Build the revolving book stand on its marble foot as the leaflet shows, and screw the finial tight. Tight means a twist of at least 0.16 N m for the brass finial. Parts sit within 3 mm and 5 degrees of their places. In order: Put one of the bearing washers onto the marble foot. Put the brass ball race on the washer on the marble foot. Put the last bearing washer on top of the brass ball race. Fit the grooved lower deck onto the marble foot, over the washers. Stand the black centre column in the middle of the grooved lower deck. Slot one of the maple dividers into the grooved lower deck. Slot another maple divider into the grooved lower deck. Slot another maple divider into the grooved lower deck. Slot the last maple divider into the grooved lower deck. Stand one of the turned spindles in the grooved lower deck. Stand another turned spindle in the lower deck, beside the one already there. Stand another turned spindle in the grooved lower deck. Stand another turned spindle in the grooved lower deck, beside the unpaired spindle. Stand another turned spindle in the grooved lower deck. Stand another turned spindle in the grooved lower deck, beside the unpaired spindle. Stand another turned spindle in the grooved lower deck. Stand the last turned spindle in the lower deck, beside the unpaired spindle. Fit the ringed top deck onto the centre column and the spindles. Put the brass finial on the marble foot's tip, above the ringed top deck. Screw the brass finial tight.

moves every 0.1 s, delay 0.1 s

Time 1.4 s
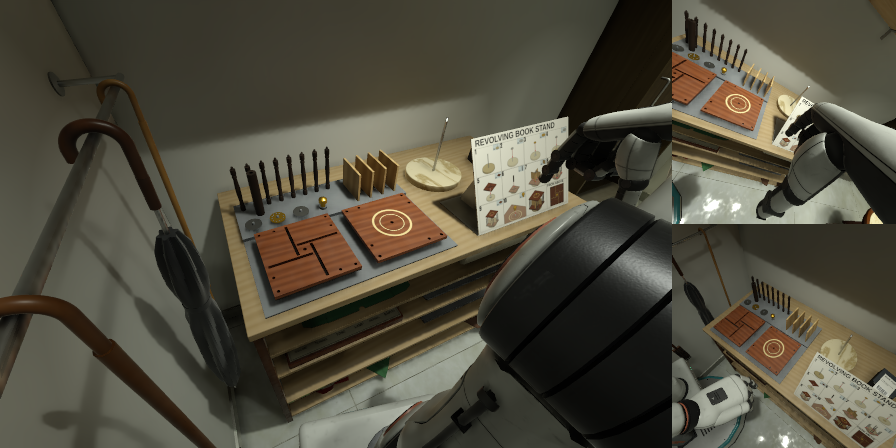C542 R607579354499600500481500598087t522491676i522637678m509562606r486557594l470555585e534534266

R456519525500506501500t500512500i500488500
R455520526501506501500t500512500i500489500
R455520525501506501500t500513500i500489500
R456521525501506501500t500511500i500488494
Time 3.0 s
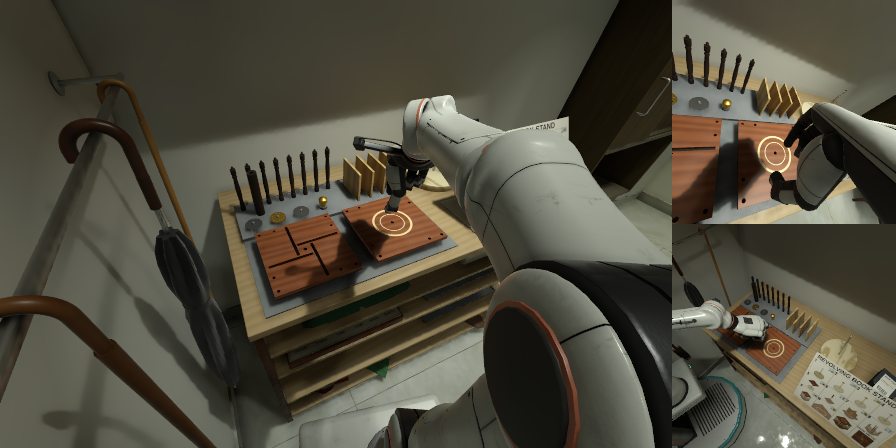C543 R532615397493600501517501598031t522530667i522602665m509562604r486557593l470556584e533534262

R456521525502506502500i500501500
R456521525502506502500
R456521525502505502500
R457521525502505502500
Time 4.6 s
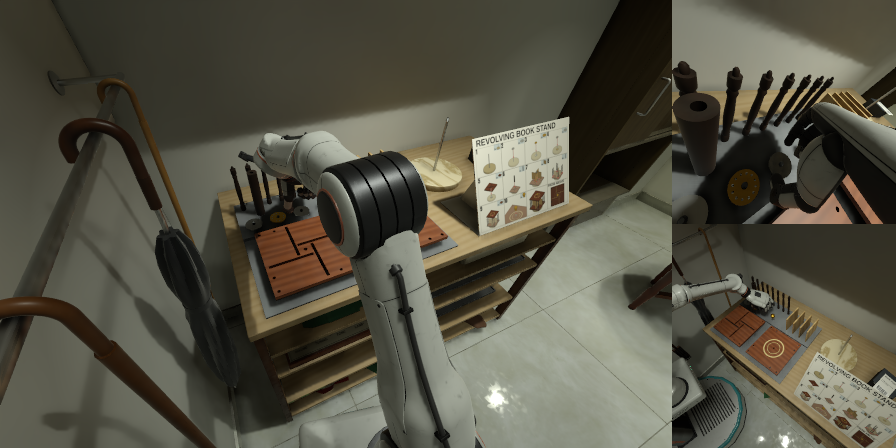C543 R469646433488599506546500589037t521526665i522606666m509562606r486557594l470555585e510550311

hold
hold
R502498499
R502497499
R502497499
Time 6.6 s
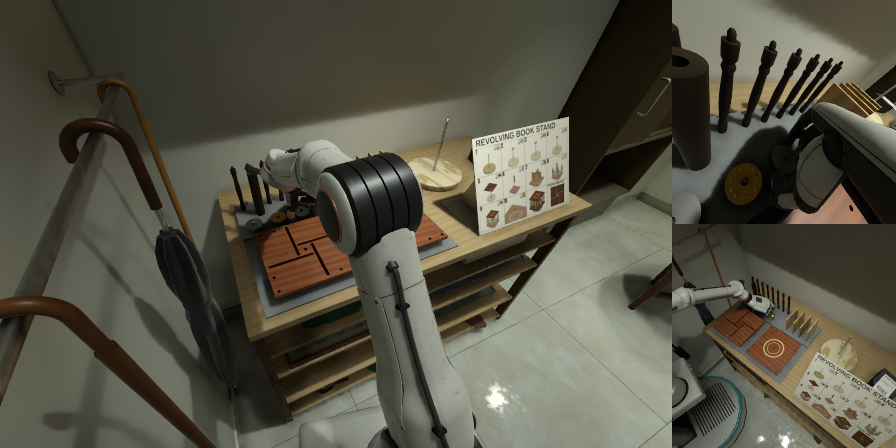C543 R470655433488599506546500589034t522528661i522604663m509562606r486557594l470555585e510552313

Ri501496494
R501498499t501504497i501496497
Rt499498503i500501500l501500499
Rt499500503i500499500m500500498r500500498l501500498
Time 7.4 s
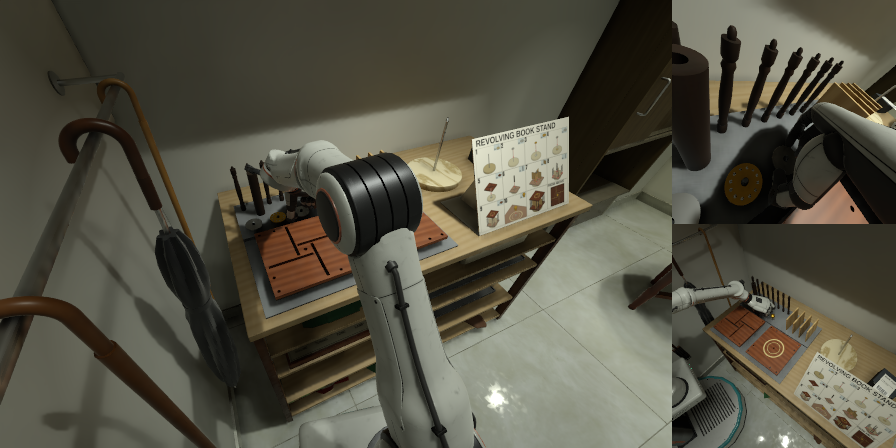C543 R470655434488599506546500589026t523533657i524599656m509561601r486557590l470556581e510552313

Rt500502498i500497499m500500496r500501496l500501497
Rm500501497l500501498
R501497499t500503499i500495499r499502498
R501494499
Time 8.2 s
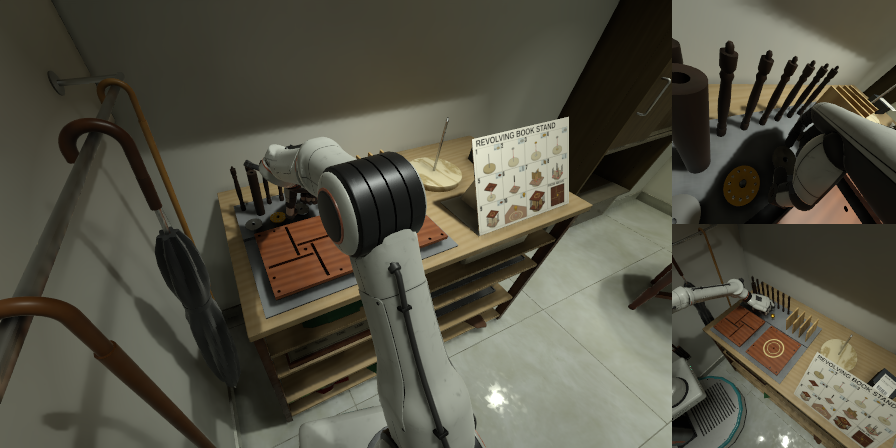C543 R471651433488599506546500589025t523534655i524598656m509562595r486559584l469558577e510551312

R511482499500503500500
R522481498500507500500t501507498i501493497m500501497r500501497l500501498
R536481498500511500500t501504498i501495498
R545484500500513500500i501496498m500500501r500501500l501500500
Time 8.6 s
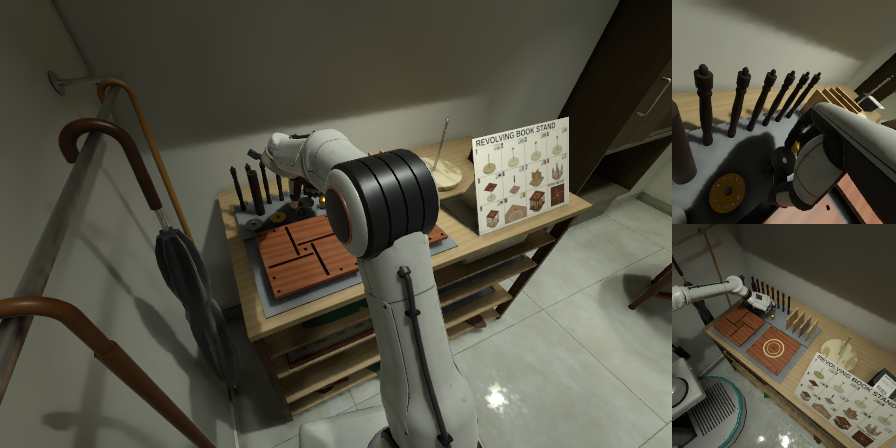C543 R477644433488599507553500585025t523534656i524597656m509564590r486560581l469559574e513549309

R549491502500513500500t500504499m500499503r500500502l501499502
R547498503500510500500m500499504r500499503
R538503502500506499500l501499502
R526503501500504499500
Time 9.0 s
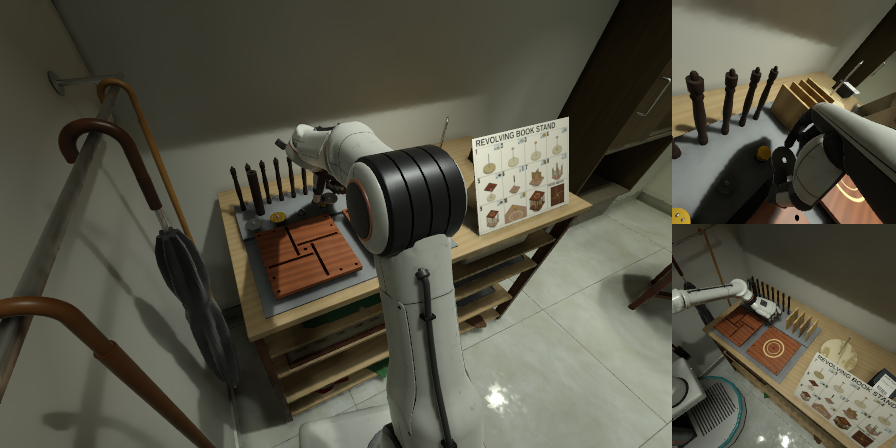C543 R497641434489599509566500575025t523534655i524597656m509563594r486559583l469558575e518546308

R513502500
R504500500
hold
hold
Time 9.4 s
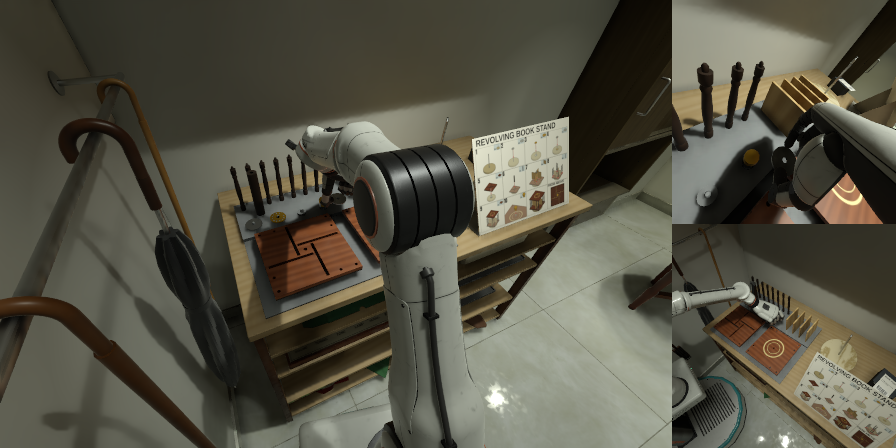C543 R502642435490599510568500574025t523534656i524597656m509563594r486559584l470558576e520546308

hold
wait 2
R500500499
hold
hold
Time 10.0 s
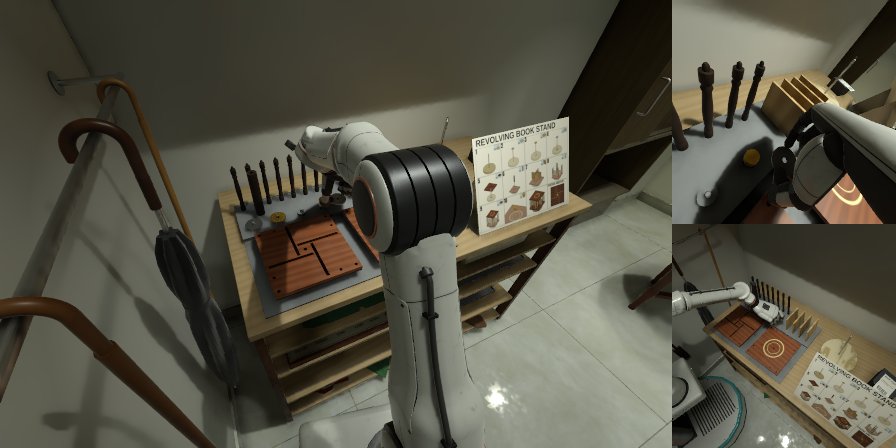C543 R502643435490599510568500574025t523534656i524597656m509563594r486559584l470558576e520546308

hold
R501496499
R501491499e500493500
R501484499e500484501
R500477499e500479501
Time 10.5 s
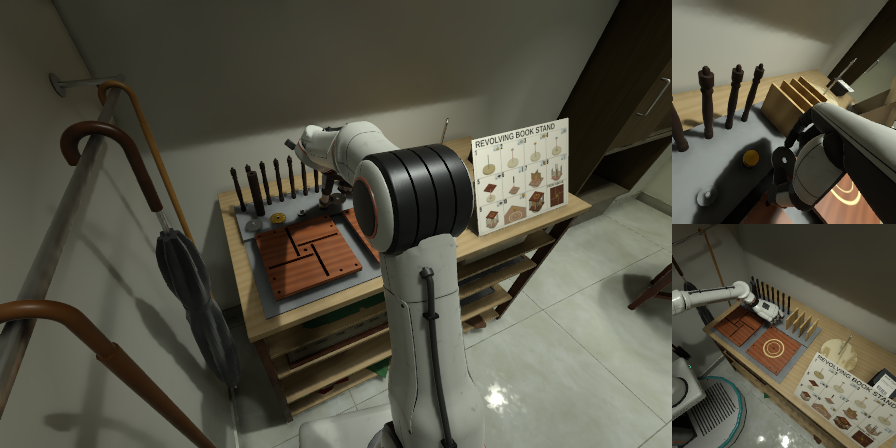C543 R502642435490599510568500574025t523534656i524597656m509563594r486559584l470558576e520547308

R500473499e500478499
R501474499e500479500
R501477499e500480500
R501479499e500481501
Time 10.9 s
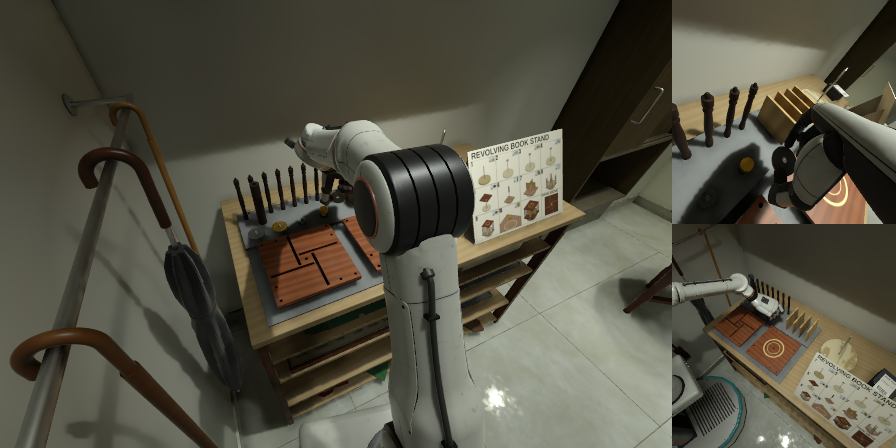C543 R502641435490599510568500574025t523534656i524597656m509563594r486559584l470558576e520547308

R500479499e500480501
R501479499e500480501
R501479500e500480501
R501481499e500481501
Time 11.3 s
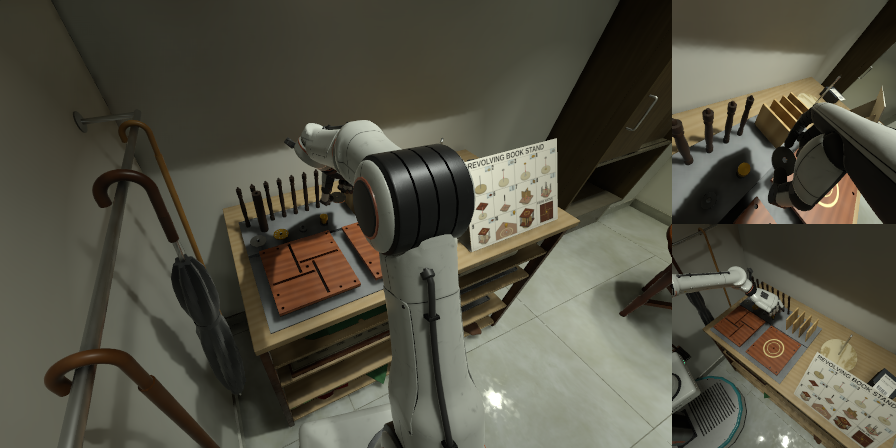C543 R502641435490599510568500574025t523534656i524597656m509563594r486559584l470558576e520547307

R500487499e499482502
R500494499
hold
hold
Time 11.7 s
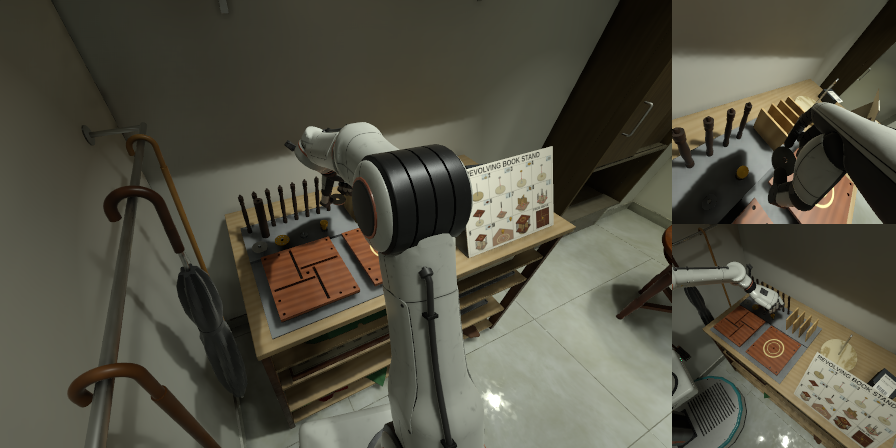C543 R501643435490599509568500574025t523534656i524597656m509563594r486559584l470558576e520546308

hold
R501498499
B500499501
B503493504
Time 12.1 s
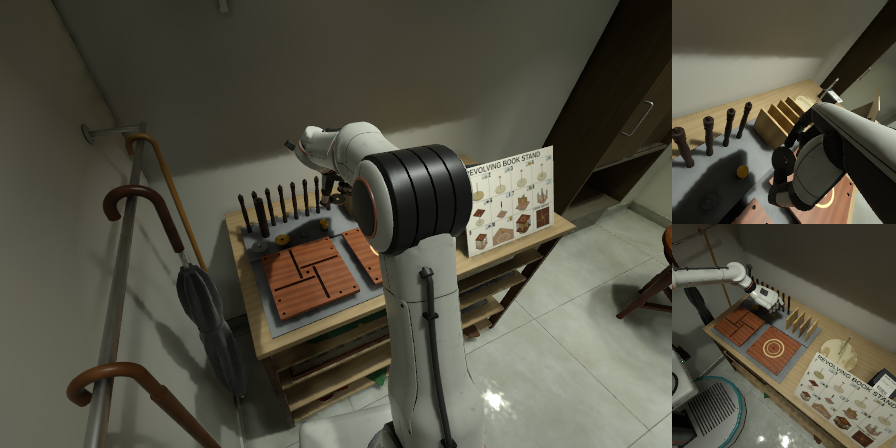C543 R502642435490599510568500574025t523534656i524597656m509563594r486559584l470558576e520546308

B508482510
B513470516
B517461522
B521453527
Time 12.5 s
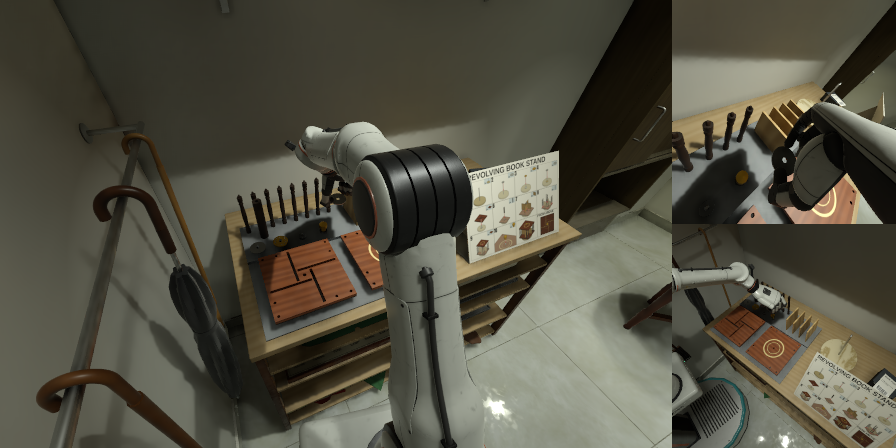C543 R502642435490599510568499574025t523534656i524597656m509563594r486559584l470558576e518546307

B524447530
B526443532
B526444532
B525445532
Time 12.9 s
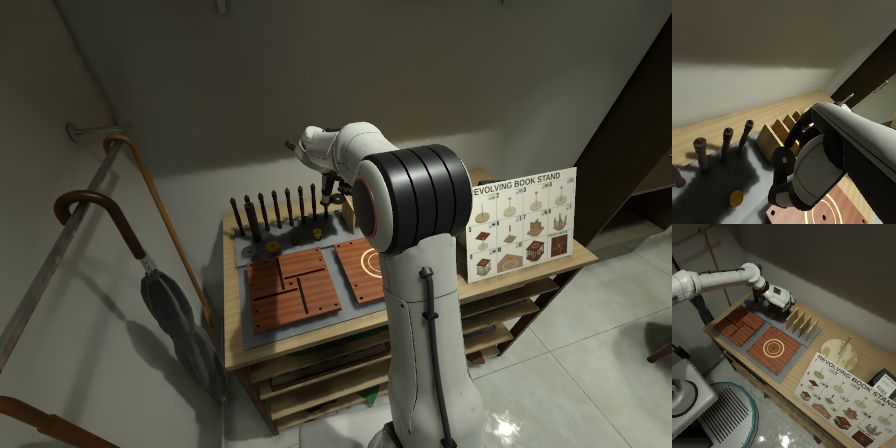C543 R501643435490599510568500574025t523534656i524597656m509563594r486559584l470558576e517546306

B523449530
B519456525
B516464520
B511474514
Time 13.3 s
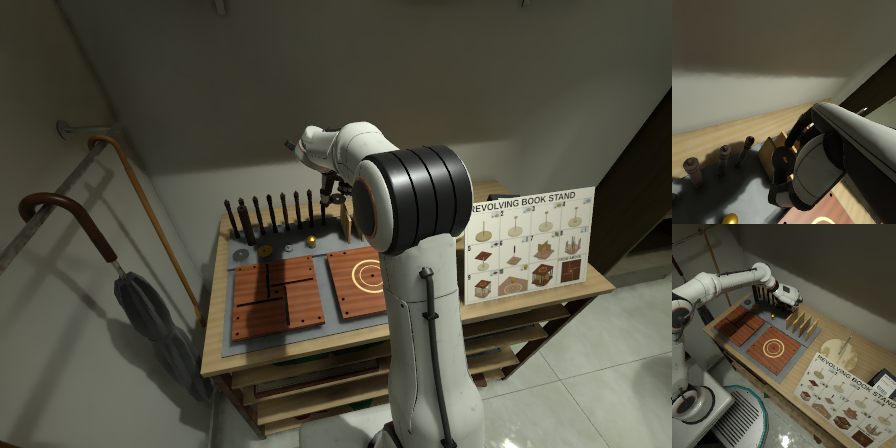C543 R501643435490599509568500574025t523534656i524597656m509563594r486559584l470558576e518546307

B506486508
hold
hold
hold
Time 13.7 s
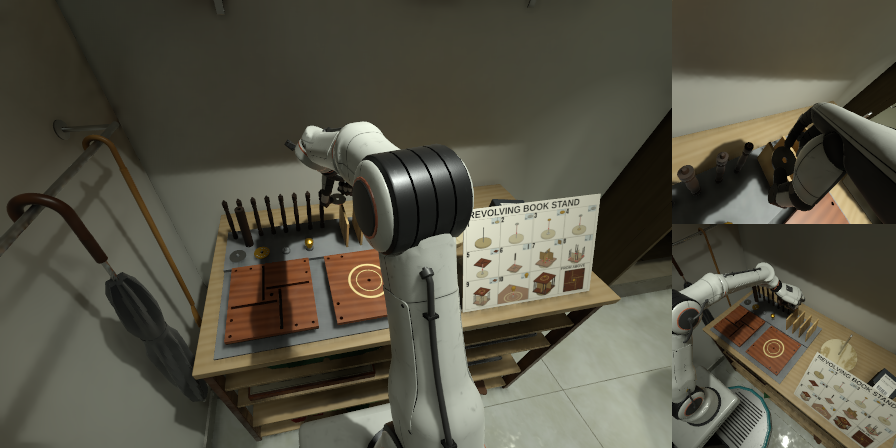C543 R501642435490599509568500574025t523534656i524597656m509563594r486559584l470558576e520546308

hold
hold
hold
R513496499500503500500
R526493500500506500500
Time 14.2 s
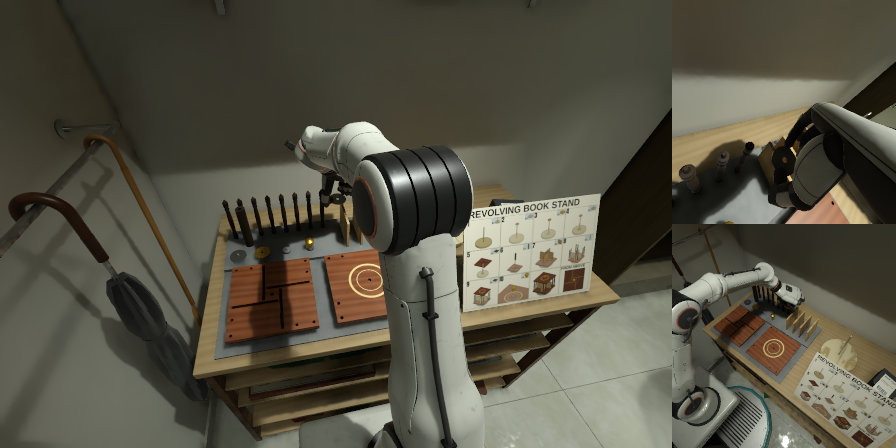C543 R502642435490599510568500574025t523534656i524597656m509563594r486559584l470558576e520546308

R539490500500509500500
R547489500500511500500
R549488501500512500500
R549489501500512500500
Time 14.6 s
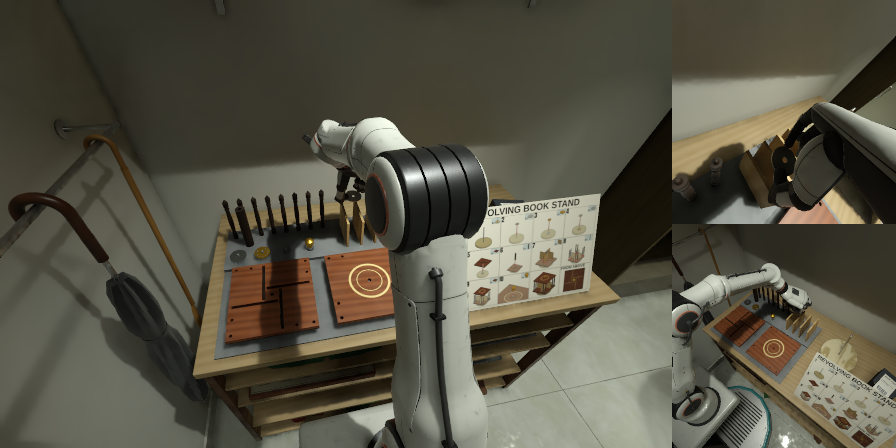C543 R517639435491599511576500565025t523534656i524597656m509563594r486559584l470558576e523545307

R549489500500512500500
R550488500500513499500
R549488500500512499500
R549489501500512499500
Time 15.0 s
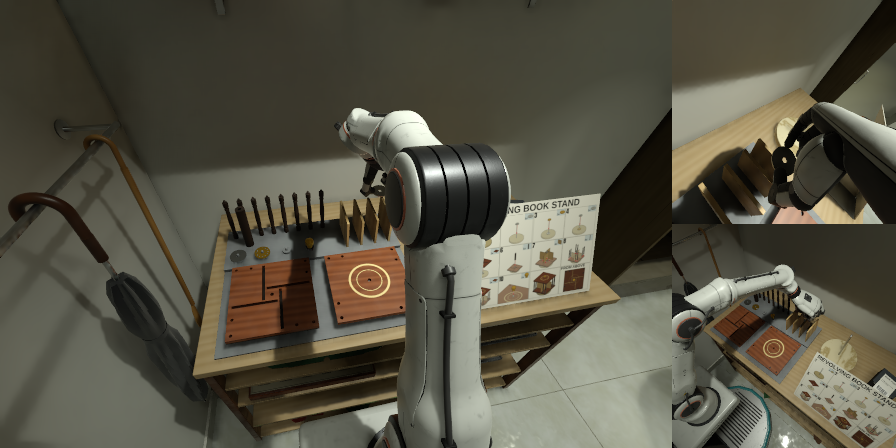C543 R538634436492599512587501549025t523534656i524597656m509563594r486559584l470558576e528545308

R550489501500512499500
R550489501500512499500
R549489500500512499500
R548488500500512499500
